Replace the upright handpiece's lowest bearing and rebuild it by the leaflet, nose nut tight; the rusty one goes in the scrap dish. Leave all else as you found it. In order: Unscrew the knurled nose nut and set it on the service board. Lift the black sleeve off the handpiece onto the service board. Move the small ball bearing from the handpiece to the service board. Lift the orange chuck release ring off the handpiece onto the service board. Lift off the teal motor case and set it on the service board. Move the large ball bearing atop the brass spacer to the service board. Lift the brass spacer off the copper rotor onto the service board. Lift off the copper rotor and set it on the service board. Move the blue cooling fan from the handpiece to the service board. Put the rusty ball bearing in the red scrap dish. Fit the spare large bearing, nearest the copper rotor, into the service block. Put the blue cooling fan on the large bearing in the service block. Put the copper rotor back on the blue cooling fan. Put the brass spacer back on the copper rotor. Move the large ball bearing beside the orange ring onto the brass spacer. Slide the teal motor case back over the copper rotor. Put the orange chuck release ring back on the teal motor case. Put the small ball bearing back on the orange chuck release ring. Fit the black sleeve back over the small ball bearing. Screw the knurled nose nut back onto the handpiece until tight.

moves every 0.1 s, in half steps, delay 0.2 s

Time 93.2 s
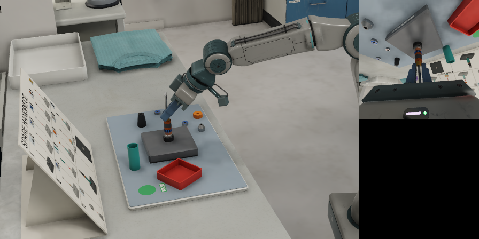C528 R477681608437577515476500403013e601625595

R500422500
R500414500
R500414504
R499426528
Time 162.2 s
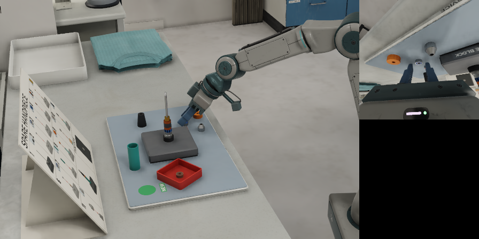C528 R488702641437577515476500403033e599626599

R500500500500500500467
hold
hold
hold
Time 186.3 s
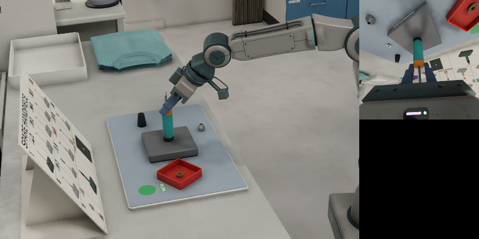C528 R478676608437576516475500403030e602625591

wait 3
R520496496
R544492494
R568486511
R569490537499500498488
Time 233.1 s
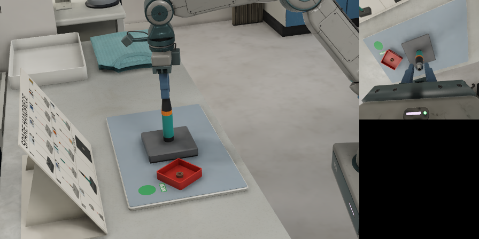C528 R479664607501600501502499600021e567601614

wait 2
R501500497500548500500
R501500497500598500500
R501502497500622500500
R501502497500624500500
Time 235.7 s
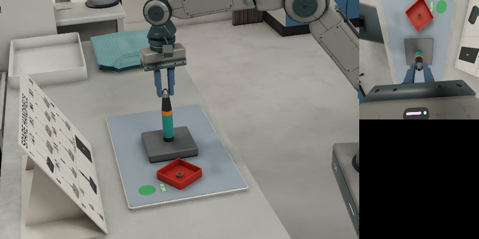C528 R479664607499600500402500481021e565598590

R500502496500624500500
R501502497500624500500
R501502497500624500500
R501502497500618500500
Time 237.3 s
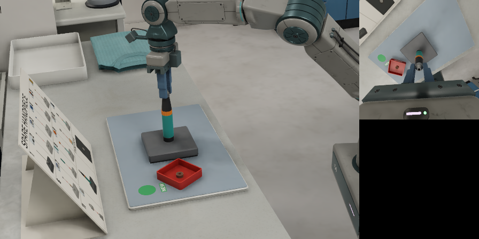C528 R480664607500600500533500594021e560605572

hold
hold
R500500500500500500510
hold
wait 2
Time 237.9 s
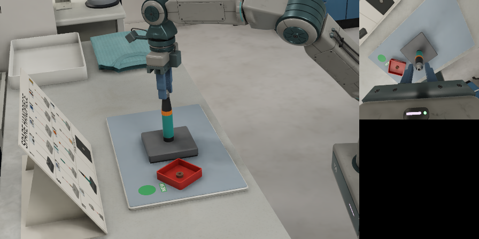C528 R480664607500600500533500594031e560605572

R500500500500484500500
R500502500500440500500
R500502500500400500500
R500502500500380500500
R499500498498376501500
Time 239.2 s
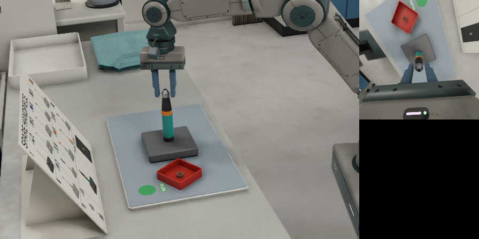C528 R480664607500600500401500488031e565599585

R500500500498378501500
R500500500498378501500
R500500500500376500500
R500500500500376500500
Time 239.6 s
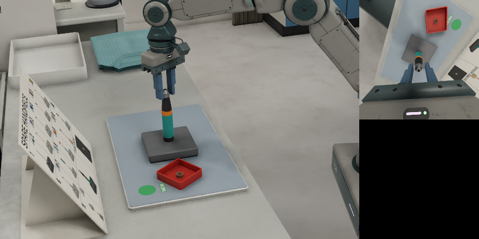C528 R479664607499600500446499416031e566598590

R500500500500376500500
R500500500498378501500
R500498500498378501500
R500498500500376500500e501500513
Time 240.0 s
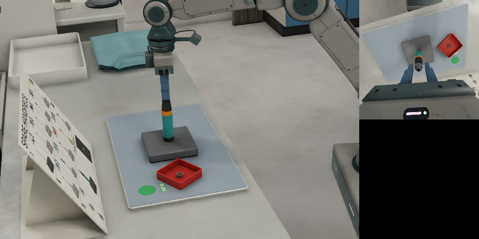C528 R479665607500600500520500402031e566598593

R502500499500376500500
R502502499500376500500
R501500502498378501500
R501500502498378501500
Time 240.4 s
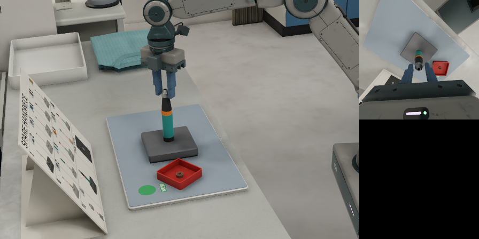C528 R479664607500600500588500453031e566598597

R500500500498376501500
R500500500500376500500
R500500500499376503500
R499500498498386501500
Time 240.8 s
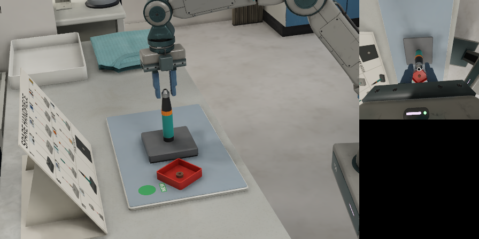C528 R480664607501600500593500538031e567598602

R500500500500418500500
R500500500500448500500
R500500500498462501500
R501498502498464501500
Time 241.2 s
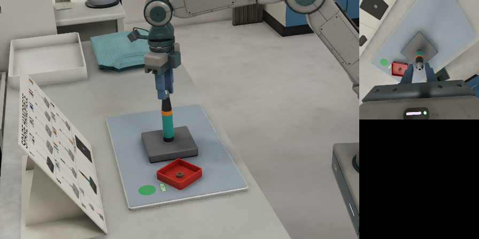C528 R479665607501600500541499591031e567599606

R500500500500464500500
R501502497500464500500e499510535
R500500500500472500500e500516550
R500498504500486500500
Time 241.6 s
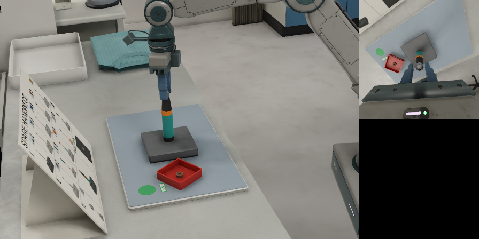C528 R480664607501600500514500599031e567599607

R500498500500496500469
hold
hold
hold
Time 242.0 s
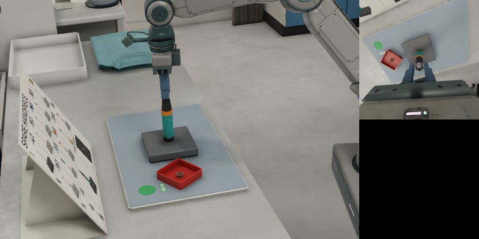C528 R480664607501600501501499600020e567601614

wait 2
R499500498500550500500
R499500498500598500500
R499502498500622500500
R499502498500624500500
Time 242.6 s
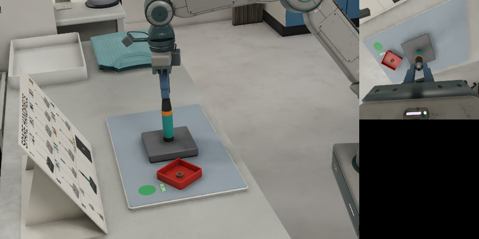C528 R480664607501600500524500597020e567600612

R499502498502626499500
R499502498502626499500
R499502498502624499500
R500502500500624500500
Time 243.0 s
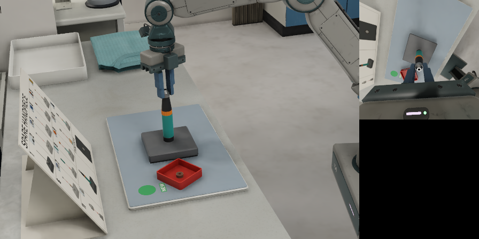C528 R480664607501600500590500543020e567599607

R500502500500624500500
R502502499502626499500
R502502499501626497500
R502502499501624497500
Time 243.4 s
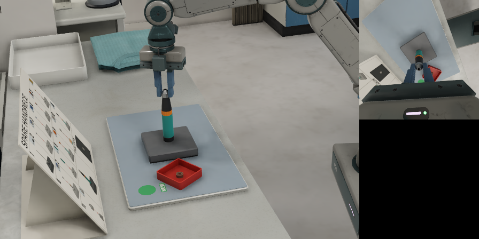C528 R479664607499600499595500468020e567598603

R502502499499624498500
R503502498499624498500
R503502498499624498500
R503502498499624498500
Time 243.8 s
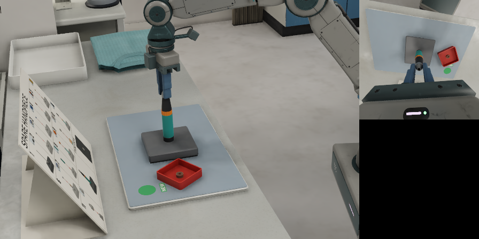C528 R479664607499600500535500406020e567598598

R503502496499626498500
R503502496499626498500
R503502496499624498500
R503502496499624498500
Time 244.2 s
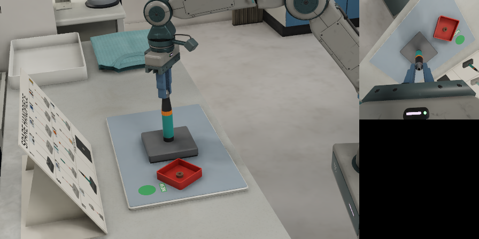C528 R479664607499600500449500414020e566598594

R502502495499624498500
R502502495499620498500
R502502495499596498500
R500502496499570498500
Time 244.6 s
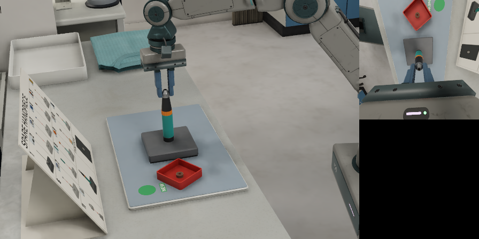C528 R479664608499600501401499485020e566598589

R500502496499554498500
R500502496499552498500
R500502496500552500500
R500502496500552500500
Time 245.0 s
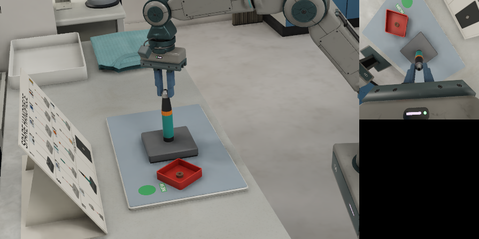C528 R480664608500600501411499545020e565599586

R499502494500552500500
R499502494500550500500
R497502495500538500500
R500500500500498500500
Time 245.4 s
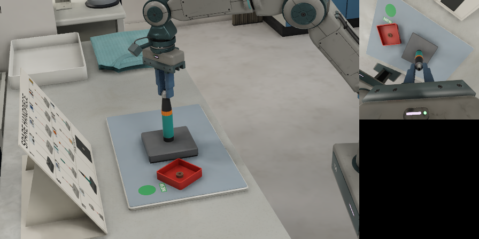C528 R480664607500600501433499574020e564599584

hold
hold
hold
hold
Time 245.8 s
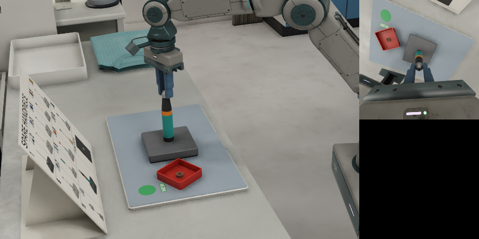C528 R480664607500600501436499577020e564599584

R499500498500504500500
R499500498497508499500
R499500498497510499500
R499500498498512501500
R500500500500512500500
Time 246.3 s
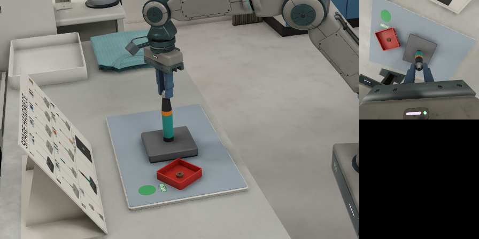C528 R480664607500600501438499578020e564599584

R502500499500510500500
hold
hold
R500500500500502500525
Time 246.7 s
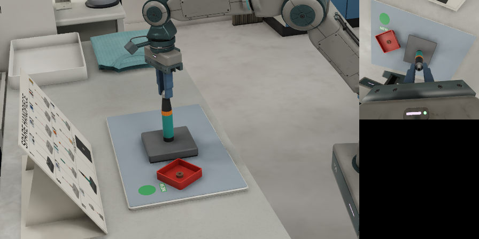C528 R480664607500600500443500582020e564599584

hold
hold
hold
R500498500
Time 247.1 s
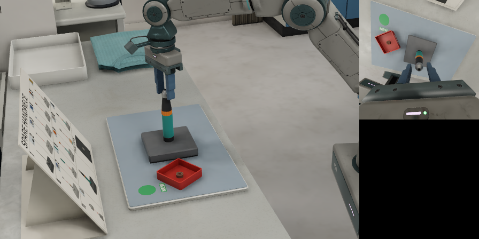C528 R480664607500600500444500583045e564599584

R500484500
R502466499
R506440499
R512422498
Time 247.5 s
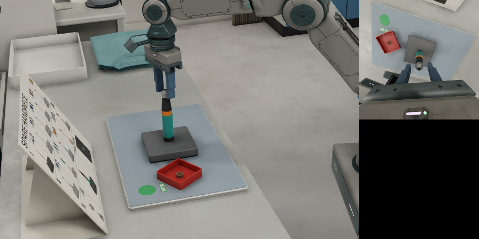C528 R479662607500600500444500583045e564599584

R527420494
R541430491
R546446488
R542460488
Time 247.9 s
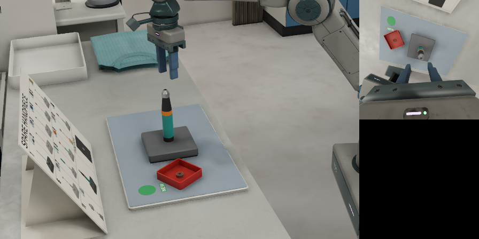C528 R485646606499600500444500583045e570595584

R530474492
R519484494
hold
R503498501
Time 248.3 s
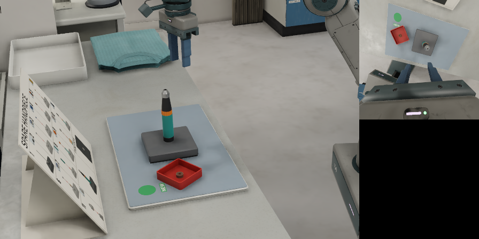C528 R491640604499600500444500583045e576592584

hold
hold
hold
hold
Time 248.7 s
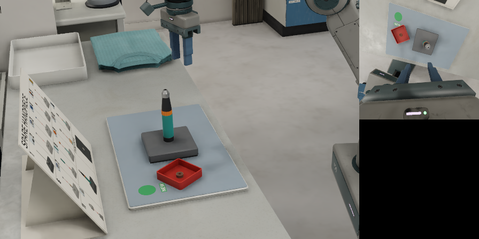C528 R492639604500600500444500583045e577591584

hold
hold
hold
hold
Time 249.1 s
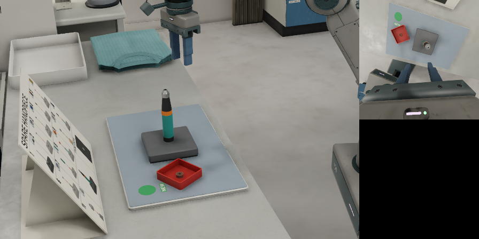C528 R492639604500600500444500583045e577591584

done
